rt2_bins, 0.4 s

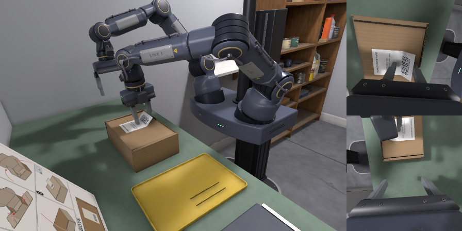R 542 -191 952, 0 20 -98, 100 1 0, 94. L 508 -12 877, -9 -1 -100, -100 -1 9, 43. Base. Camera 768 624 1205, -47 -77 -43, -83 55 -6

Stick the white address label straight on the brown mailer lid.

0 128 128 128 128 128 128 37 126 128 124 128 127 128 130 128 128 128
